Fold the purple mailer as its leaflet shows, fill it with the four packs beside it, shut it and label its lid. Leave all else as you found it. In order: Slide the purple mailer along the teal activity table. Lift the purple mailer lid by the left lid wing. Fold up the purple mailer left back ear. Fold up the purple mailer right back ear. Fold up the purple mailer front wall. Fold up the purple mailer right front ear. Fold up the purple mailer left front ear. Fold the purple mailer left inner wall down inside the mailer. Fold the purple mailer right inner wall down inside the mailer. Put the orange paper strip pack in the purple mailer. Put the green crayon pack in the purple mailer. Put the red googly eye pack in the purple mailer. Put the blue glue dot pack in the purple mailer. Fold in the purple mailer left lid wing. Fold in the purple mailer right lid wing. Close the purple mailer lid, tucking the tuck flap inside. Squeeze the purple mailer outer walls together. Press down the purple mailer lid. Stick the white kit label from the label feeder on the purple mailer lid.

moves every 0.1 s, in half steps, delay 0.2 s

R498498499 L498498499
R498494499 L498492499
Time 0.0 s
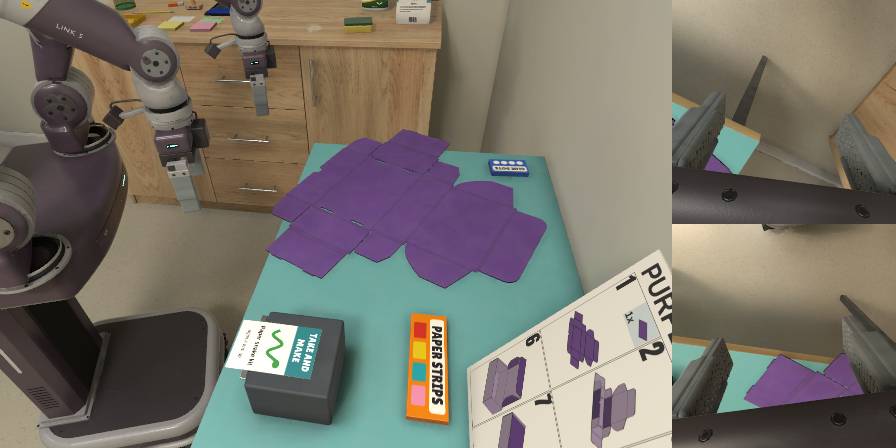C541 R434615405500600500482500598094e380522380 L449623499500600500483500599094e391532480

R498480499e500482500 L498480499e500482500
R497462500e500464500 L498462499e500464500
R497450500e498454499 L497448500e498454499
R498448499e496456499 L497446500e497454500
R498450499e498456499 L498450499e498456499
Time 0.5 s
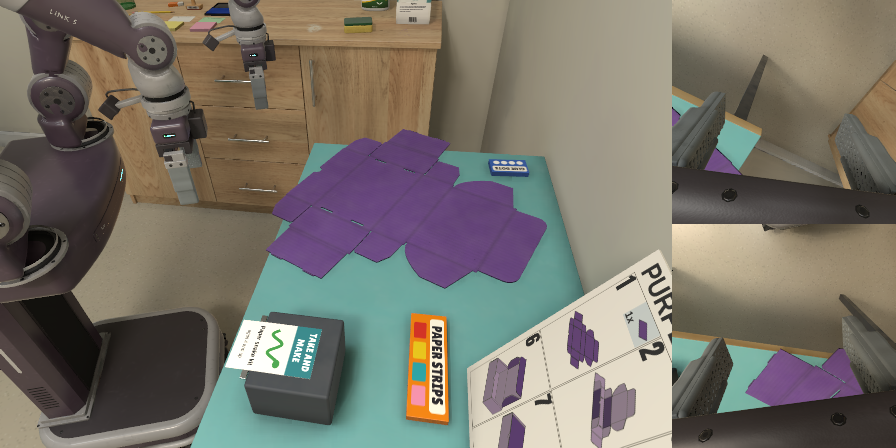C541 R434610405500600500482500598094e379519380 L449618499500600500483500599094e391529480

R498454499e500456500 L498456499e500456500
R498460499e502456501 L498460499e502458501
R498474499e506462502 L498472499e504464501
R497488500
hold
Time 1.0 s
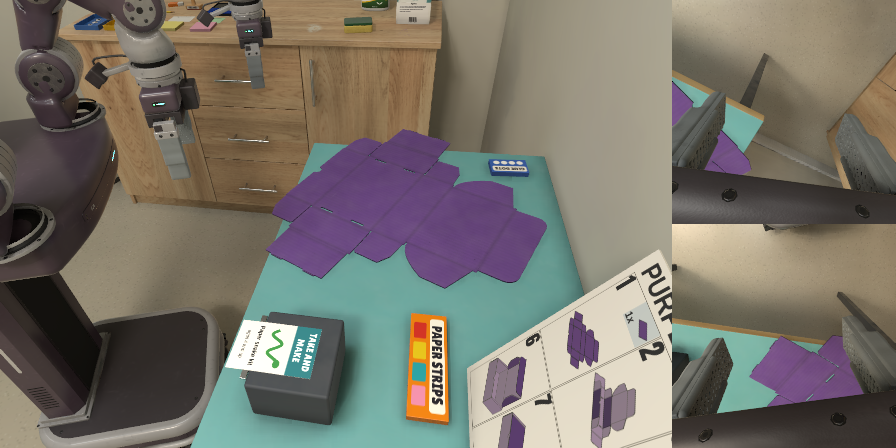C541 R434598405500600500482500598094e379507380 L449606499500600500483500599094e391517480

hold
hold
R498498499
B501501498
B507505489
B517511476
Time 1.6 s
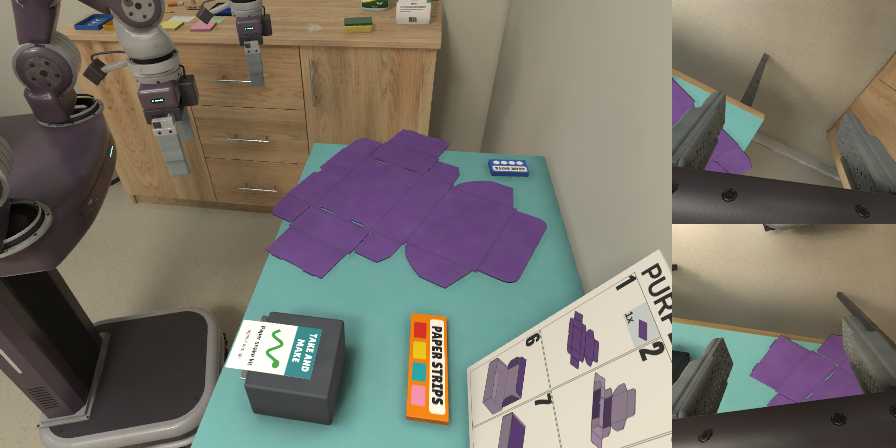C541 R434598405500600500482500598094e380505380 L449606499500600500483500599094e392515480

B528517462
B538522449
B545526438
B551529430
B555531425
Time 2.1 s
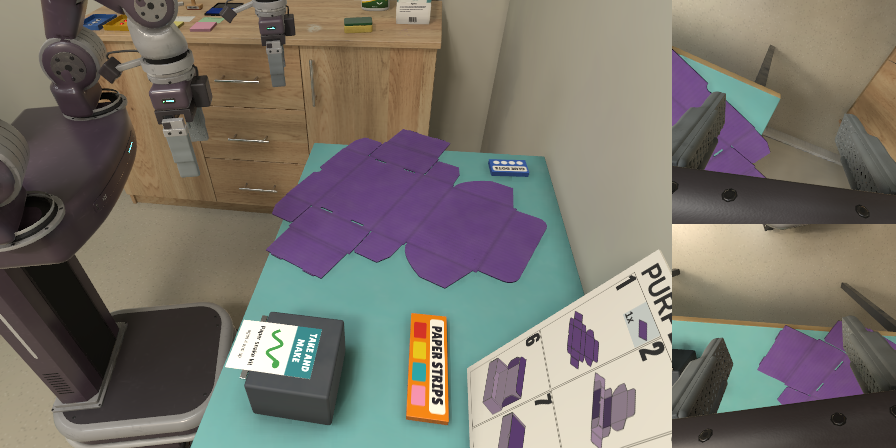C541 R441597404500600500493500600094e385505385 L466605496500600501494500600094e407515483

B556532423
B555532425
B552530429
B547527436
B539523445
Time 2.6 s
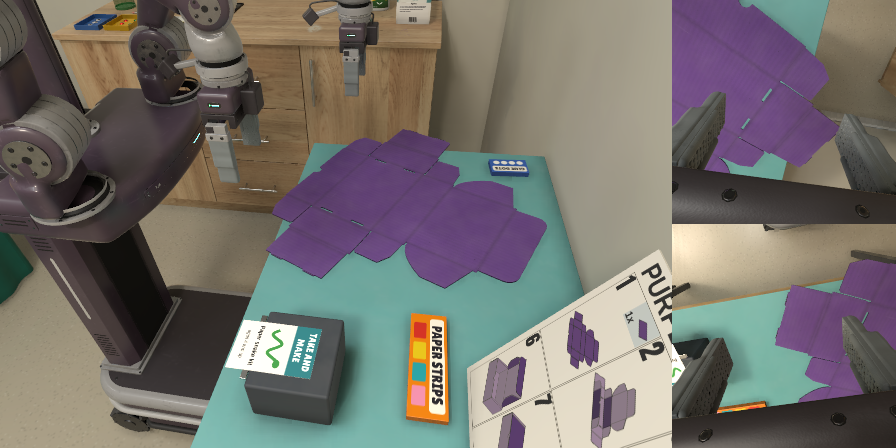C541 R460598399500600500519500598094e401505395 L509606481500600500520500598094e448515484

B530518458
B520512471
B510506486
hold
hold
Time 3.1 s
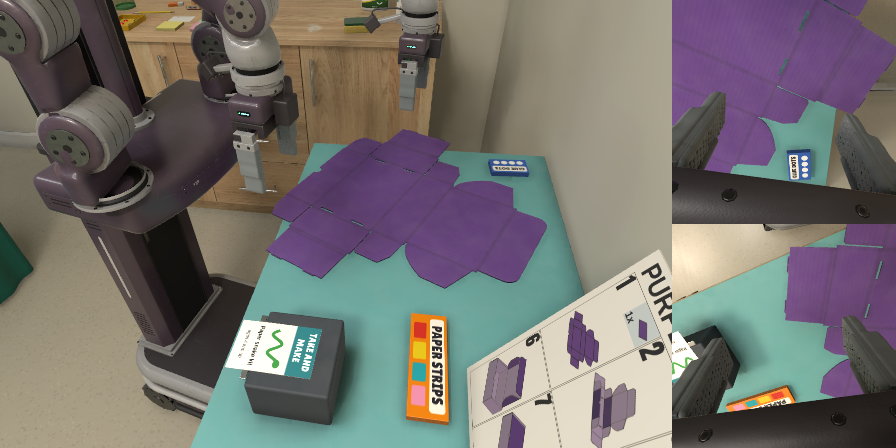C541 R472598392500600500537500593094e412504399 L534606464500600500538500593094e475515478

hold
hold
R518522531498504499500 L529528493503530497460
R533542564498506496500 L556554486504560493460
R541552579497508495500 L571568484504574493460
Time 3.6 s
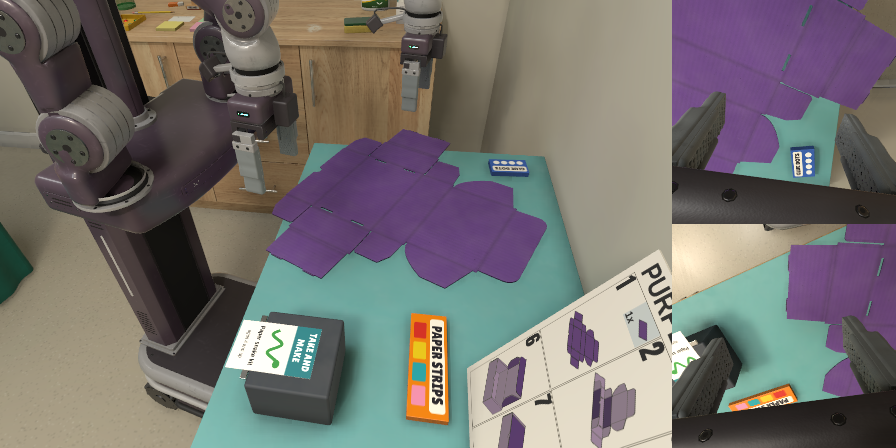C541 R472598392500600500537500593094e413505399 L535606463500600500538500592094e476515478

R541552579498508493500 L572568485503574490460
R541550579498508493500 L571566484503576490460
R540550580498508493500 L568564484503576490485
R540552580499508492500 L569566482503576490500
R541552579501506493500 L571566484503574490500
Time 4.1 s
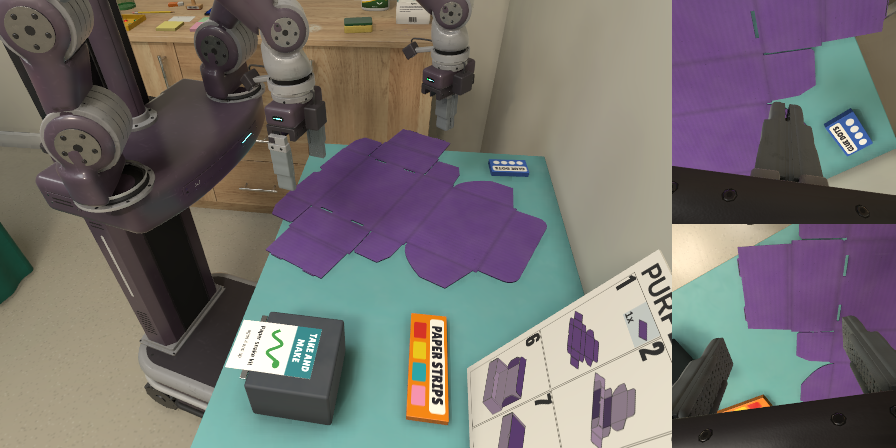C541 R482610410503600497544502590094e427509404 L552622459507600502584494554001e491527473

R541552579501506493500 L572566482505574488500
R541552579498508493500 L567562483502570488500
R541552579499508492500 L540540489502546491500
R541550579501508493500
R540550577501508493500
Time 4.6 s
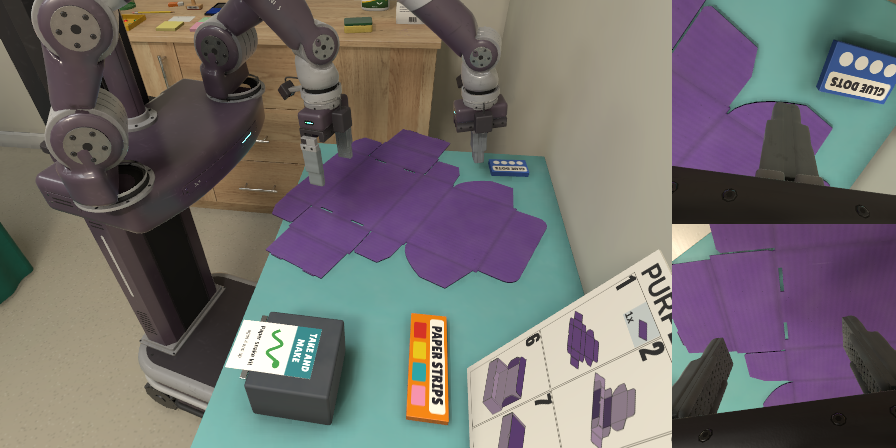C541 R493624431508599493550502587094e442518416 L570639455513599498599487490000e505546470

R541552579498508493500
R541552579498508493500
R539548575498506493500
R524530546499504494500 L498498499
R509510518
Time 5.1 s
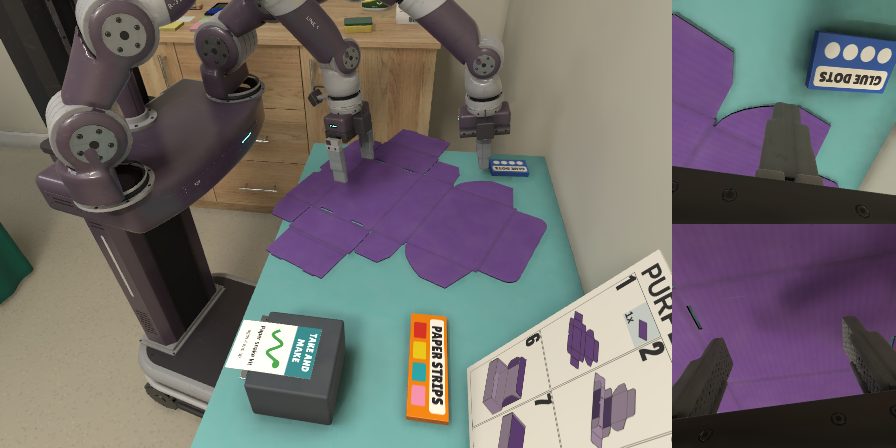C541 R504638451512599490556502583094e454534431 L572641454515599498597484483000e506548470

R500498503503500497500
hold
hold
hold
R497498497 L498496499
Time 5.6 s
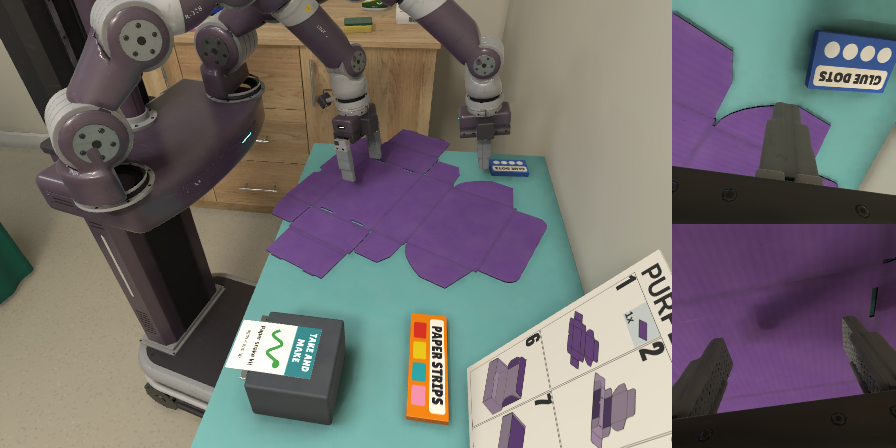C541 R508642458514598490558500581094e456539435 L572641454516599498597484483000e506548470

hold
hold
hold
R497512500
R497526500
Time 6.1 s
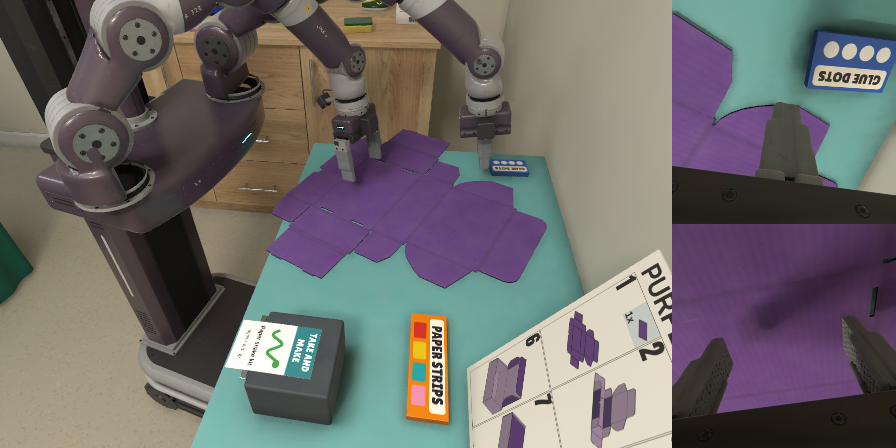C541 R508642457514598490558500582094e456539435 L572641454516599498597484483000e506548470

R497528500
R497520500
R497516500
R497514500
R498508499
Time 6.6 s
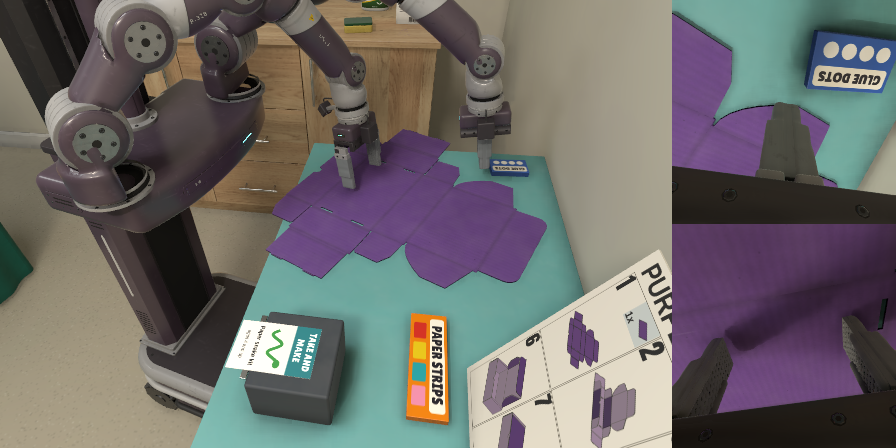C541 R508648458514598490558500582094e458542436 L572641454515599498597484483000e506548470

R497506497
hold
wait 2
R495504496
R491504492500496500500e504494501 Le500504500
R485504487500492500500
